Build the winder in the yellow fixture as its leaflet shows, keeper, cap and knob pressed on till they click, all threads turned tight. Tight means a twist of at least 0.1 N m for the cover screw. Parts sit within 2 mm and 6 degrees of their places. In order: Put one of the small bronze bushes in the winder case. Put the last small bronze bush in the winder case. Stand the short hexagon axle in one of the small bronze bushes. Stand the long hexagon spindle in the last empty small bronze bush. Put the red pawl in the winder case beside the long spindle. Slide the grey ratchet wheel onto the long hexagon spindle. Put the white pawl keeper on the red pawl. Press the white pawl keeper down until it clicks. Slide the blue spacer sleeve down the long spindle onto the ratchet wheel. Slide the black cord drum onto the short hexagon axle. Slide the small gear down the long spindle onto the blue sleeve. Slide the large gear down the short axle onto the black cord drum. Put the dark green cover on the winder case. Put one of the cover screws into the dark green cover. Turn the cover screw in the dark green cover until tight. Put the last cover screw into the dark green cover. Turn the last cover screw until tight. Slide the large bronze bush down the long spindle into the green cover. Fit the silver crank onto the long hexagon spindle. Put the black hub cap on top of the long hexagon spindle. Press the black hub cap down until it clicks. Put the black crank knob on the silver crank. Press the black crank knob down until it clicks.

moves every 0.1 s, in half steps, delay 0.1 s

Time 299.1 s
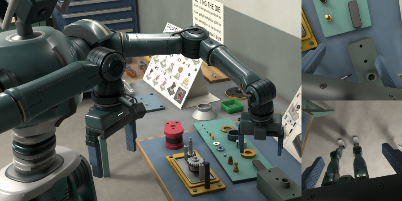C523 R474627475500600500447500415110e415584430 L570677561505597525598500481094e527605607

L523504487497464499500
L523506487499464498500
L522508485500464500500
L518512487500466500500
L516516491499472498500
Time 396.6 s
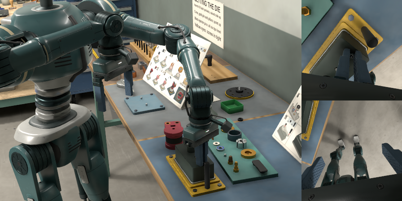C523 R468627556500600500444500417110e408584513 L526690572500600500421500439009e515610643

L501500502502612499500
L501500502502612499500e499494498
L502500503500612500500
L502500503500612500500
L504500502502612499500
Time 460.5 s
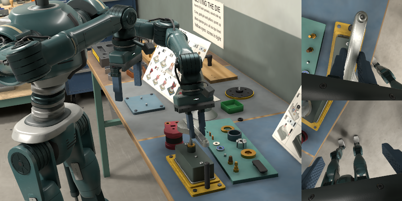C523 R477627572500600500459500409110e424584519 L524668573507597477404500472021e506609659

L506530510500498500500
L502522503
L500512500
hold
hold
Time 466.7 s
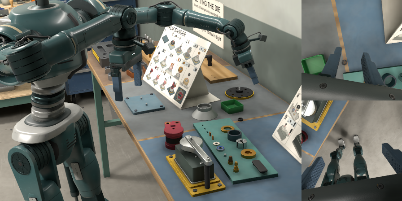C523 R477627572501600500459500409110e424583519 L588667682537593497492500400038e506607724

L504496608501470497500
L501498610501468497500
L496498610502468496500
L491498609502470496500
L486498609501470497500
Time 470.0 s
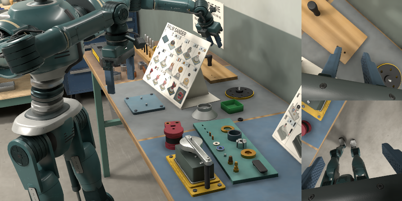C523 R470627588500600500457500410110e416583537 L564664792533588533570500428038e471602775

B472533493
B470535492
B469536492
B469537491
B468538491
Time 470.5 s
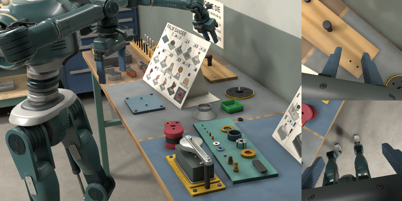C523 R461627610500600500454500411110e406583560 L561664811534588532568500427038e468602796

B467538491
B466539491
B467539491
B468539491
B468538492
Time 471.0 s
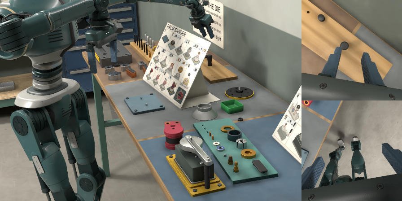C523 R452627637501600500451500413110e394583592 L559664834536588531565500424038e466602826

B469536492
B470534492
B472533492
B474531493
B475529494
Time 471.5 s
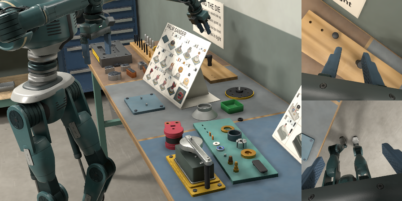C523 R445627658501600500448500414110e387583611 L558664852537588530563500422038e464602843

B477527494
B480524494
B483520495
B485517496
B488514497
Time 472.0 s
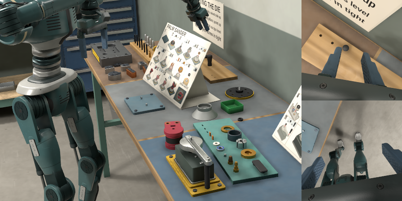C523 R440627675500600499446500416110e381583629 L558664866537588529561500421038e464602860

B491511498
B494507498
B496504499
hold
hold
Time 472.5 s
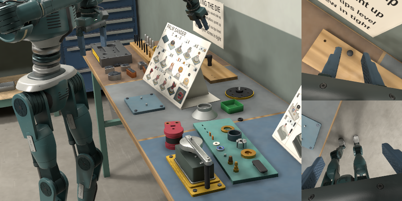C523 R439627681500600499446500416110e379583636 L558664872537588529560500420038e463602866

hold
hold
hold
L503510498
L508526498
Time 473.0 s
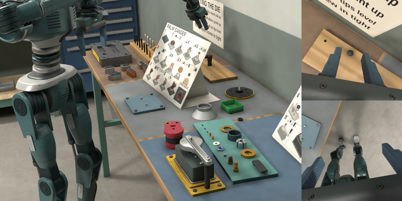C523 R439627681500600500446500416110e379583636 L558664872537588529560500420038e464602866

L513550495
L516568496
L511578496500502500500
L504582500
L502576499
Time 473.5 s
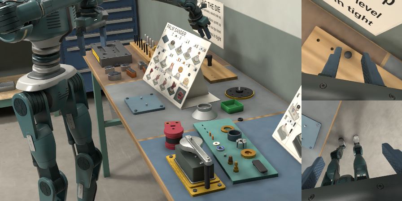C523 R439627681500600500446500416110e379583636 L560678871537588528560500420038e469606861

L500566500
L500550500
L500532500
L499516498
hold
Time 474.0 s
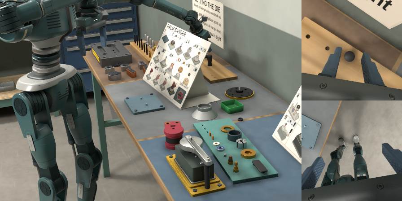C523 R439627681500600500446500416110e379583636 L561695871537588528560500420038e473612856

L500500500
hold
hold
L500508500
L500518500502500499500
L500524500
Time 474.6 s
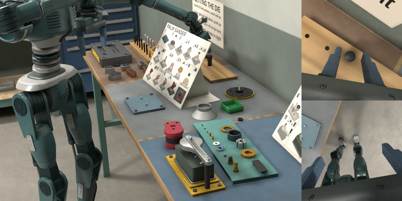C523 R439627681500600500446500416110e379583636 L560696871537588528560500420038e473612856

L501526502
L501520502
L500514500
L500508500
hold
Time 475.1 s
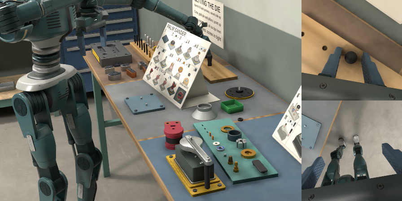C523 R439627681500600500446500416110e379583636 L561701871538588529560501420038e474615853

hold
L500500500500500500461
hold
hold
hold
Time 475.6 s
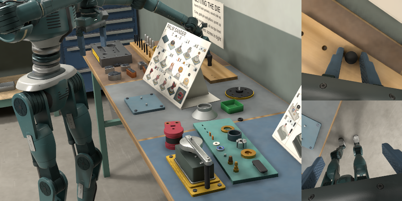C523 R439627681500600500446500416110e379583636 L561702871538588529560501420023e475616853

hold
hold
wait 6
L500482500
L500460500
L500438500
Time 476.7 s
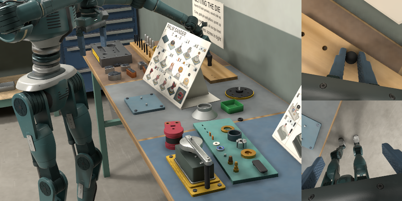C523 R439627681500600500446500416110e379583636 L561699871538588529560501420022e474615854

L499426498
L500418500
L500420500
L502438499
L500456500
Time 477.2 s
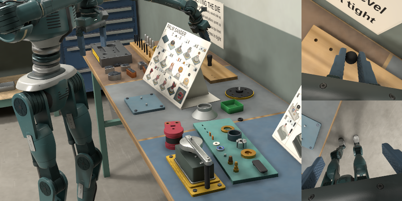C523 R439627681500600500446500416110e379583636 L561679870538588529560501420022e469607861

L500478500
hold
hold
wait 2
L500500500 B501499500
B504496500
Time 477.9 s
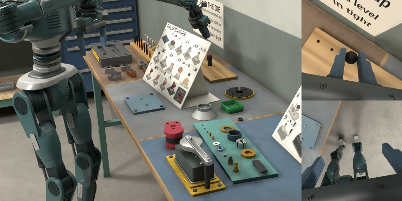C523 R439627681500600500446500416110e379583636 L561675870538588529560501420022e468605862

B509492500
B514487500
B518483501
B521480501
B525476500
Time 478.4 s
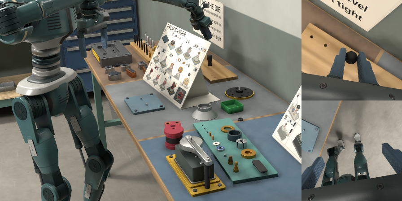C523 R441627674500600499446500416110e381583629 L563675863538588529560501420022e470605855

B529473500
B532470501
B535468501
B537466501
B538464501
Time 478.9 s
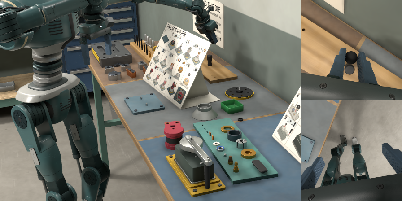C523 R447627649500600499446500416110e388583602 L569675840538588529560501420022e477605828

B539463501
B540462501
B540462501
B539463500
B538464500
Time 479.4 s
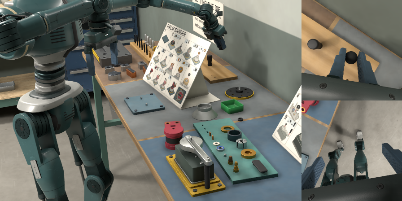C523 R455627621500600500446500416110e396583573 L576675811538588529560501420022e484605799

B537465501
B535467501
B533470501
B530472501
B526475501
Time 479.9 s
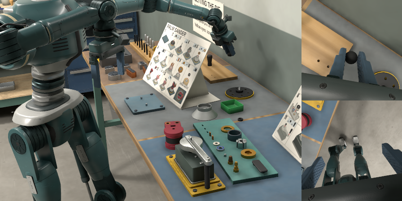C523 R461627597500600500447500416110e402583552 L582675788538588529561501420022e489605779

B522479500
B518483500
B514487500
B510491500
B506495500
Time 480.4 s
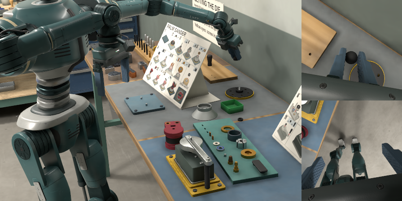C523 R465627582500600500447500415110e406583537 L585675773537588530561501421022e493605763

hold
hold
hold
hold
hold
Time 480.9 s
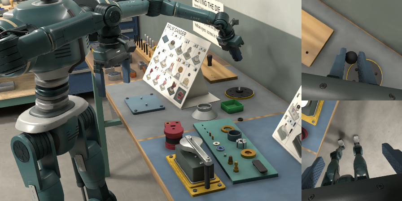C523 R466627580500600500447500415110e407583535 L586675771538588529561501420022e493605762

hold
hold
L506494478500504500500
L514490453500510500500
L522490425500516500500
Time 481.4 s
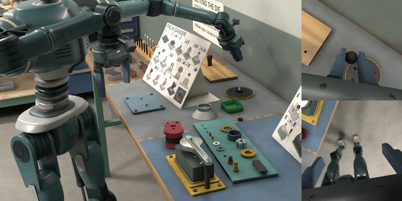C523 R466627580500600500447500415110e407583535 L587674768538588529559501419022e494605761

L525492407500522500500
L525492398500524500500
L522492393500526500500
L518492391500528500500
L514492391500528500500
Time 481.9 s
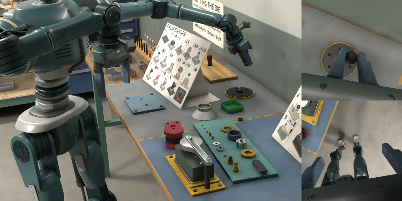C523 R466627580500600500447500415110e407583535 L594672739544588519538501407022e500607754

L509492391498528501500
L505492391498530501500
L500494392500530500500
L497494389500530500500
L492492389500530500500e518496471
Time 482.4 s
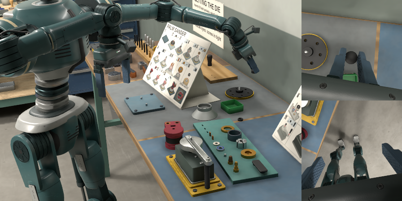C523 R466627580500600500447500415110e407583535 L595670712547588507513501401022e505609748

L487492392500532500500
L482494393500532500500
L478496393498532501500
L473496393498532501500
L470496395500532500500
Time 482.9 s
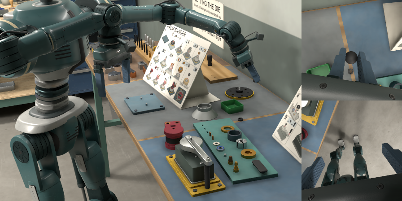C523 R466627580500600500447500415110e407584535 L589668679546588491480500402022e511610737

L466496395500534500500
L461496396500534500500
L458496398498532501500
L452496401498532501500
L448498405500532500500
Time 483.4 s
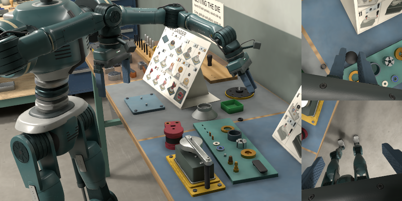C523 R466627580500600500447500415110e407584535 L580667653541588478454500411022e515611729

L445498407500532500500e509498460
L440500407500532500500e511498455
L438500408500530500500e507502457
L433500411500530500500e506508455
L431498415498530501500e505504456
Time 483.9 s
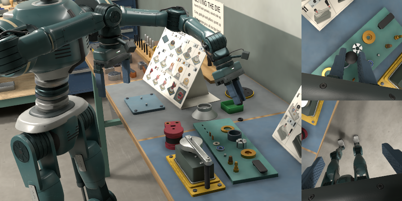C523 R466627580500600500447500415110e407583535 L561667625532588466428500431022e518612715

L427502420498530501500
L423502422500530500500
L419502427500528500500
L416502430500526500500
L414506434500526500500
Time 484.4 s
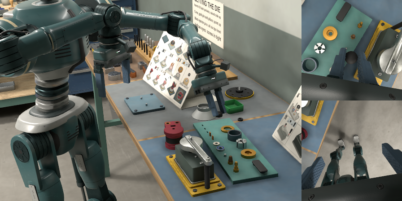C523 R466627580500600500447500415110e407583535 L540667605522588459412500453022e518614702

L414510438500526500500
L418514445500522500500
L429518456498518501500
L455524473498512501500e495508475
L480528489500506500500
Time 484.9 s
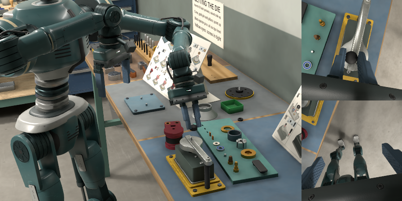C523 R466627580500600500447500415110e407583535 L521671592514588455405500470022e517616693

L496518498
hold
hold
hold
L501506502
L501510502
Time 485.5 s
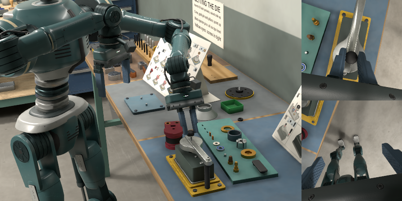C523 R466627580500600500447500415110e407584535 L520674591513588455404500471022e516617691

L502514499
L502514499
L500514500
L500510500
L500506500
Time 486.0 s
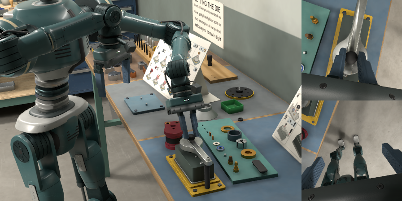C523 R466627580500600500447500415110e407584535 L520678591513588455404500471022e516619691

hold
hold
L500502500500500500510
hold
hold
hold
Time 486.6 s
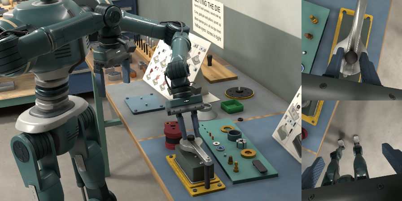C523 R466627580500600500447500415110e407584535 L520678591514588455404500471032e516619691

L500498500503500501500
L498498501508500502500
L499496503515500505500
L500494504520500507500
L499490505526500508500
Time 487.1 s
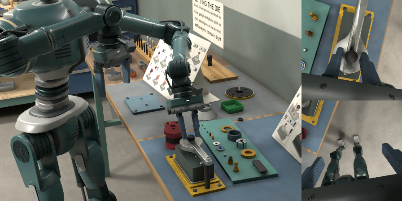C523 R466627580500600500447500415110e407584535 L520677592511592462404499471032e516618688

L498488508530500508500
L499488505533500509500
L499492503530500508500
L500494500526500508500
L500494500520500507500
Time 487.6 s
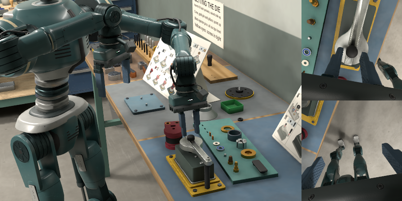C523 R466627580500600500447500415110e407584535 L520675593503600491404500471032e512612673

L500494500516500504500
L499498498513500502500
L499498498508500502500
hold
hold
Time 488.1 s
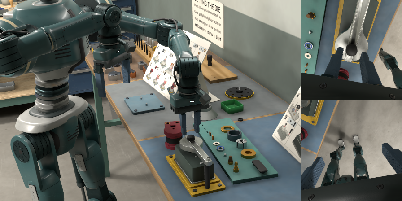C523 R466627580500600500447500415110e407584535 L520674593500600501404500471032e509611667

hold
L500500500499500498467
hold
hold
hold
hold
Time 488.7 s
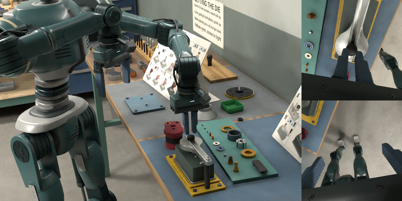C523 R466627580500600500447500415110e407584535 L520674593500600500404500471005e509611667

hold
L500504500
L502512499
L500514500
L500512500
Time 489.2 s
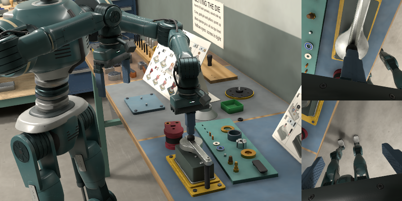C523 R466627580500600500447500415110e407584535 L520675593500600500404500471000e509612667

L501508502
hold
hold
hold
L500512500
L500520500
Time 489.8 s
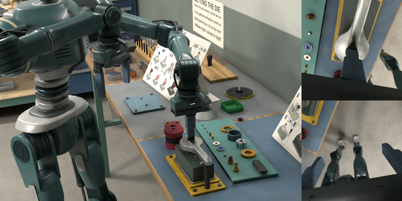C523 R466627580500600500447500415110e407584535 L520676593501600500404500471000e509612667

L500526500
L501532502
L502536503
L502538503
hold
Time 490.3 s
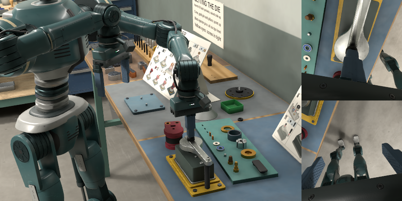C523 R465627581501600499447500415110e407584535 L520676592501600499404501471000e509613666

hold
L502542503
L502546503
L502548503
L502550503
L502552503
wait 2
L502532503
L504510507
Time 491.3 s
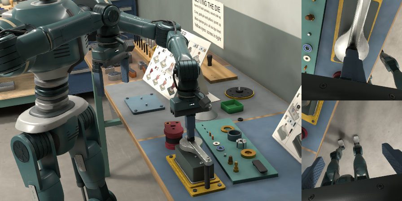C523 R465626581501600499447500415110e407584535 L520676592501600499404501471000e509613666

L512486521501496502500
L525464539496494500500
L537460562492494498500
L547476579492492498540
L552490588492490498540
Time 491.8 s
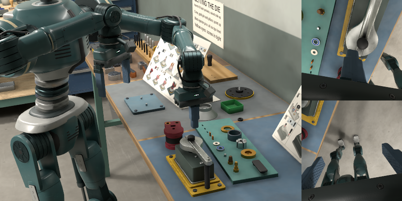C523 R466627580501600500447500415110e407584535 L526670603502600496406500467000e516609682

L552498590492488498539
L548502592491488496500
L548502592491490496500
L549502590491488496500
L549504590491488496500
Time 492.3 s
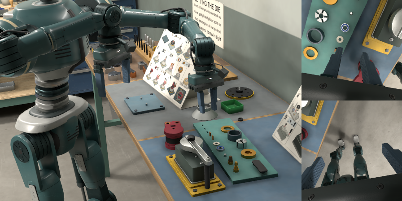C523 R466627580500600500447500415110e407584535 L538670625505599489409500459039e519610705

L551506589493488495500
L554506587492488493500
L559506586490488494500
L560506585490488494500
L562506584492488493500e478492559
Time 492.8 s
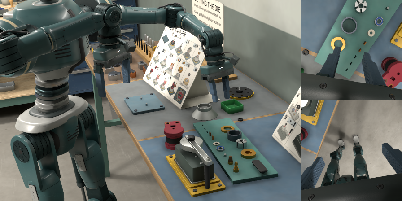C523 R466627580500600500447500415110e407584535 L554671652512597480415500447042e514610732

L563506582492488493500
L566506582492486493500
L567506581492486493500
L567506581492488493500
L566506582492488493500
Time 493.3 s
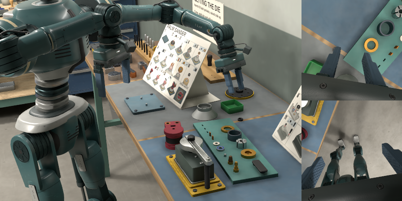C523 R466627580500600500447500415110e407583535 L572672674521594474422500437042e508609743

L563504582493488492500
L562506584493488492500
L560506585493490492500
L557506587493490492500
L550504580494492494500
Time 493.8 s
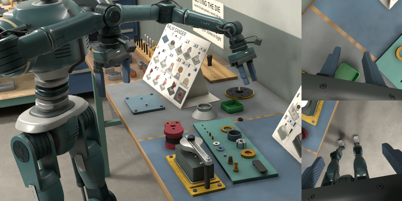C523 R466627580500600500447500415110e407583535 L588674695529591471429501430042e506610746

L541504571497492495500
L531502554497494495500
L521502536498496497500
L510502517
hold
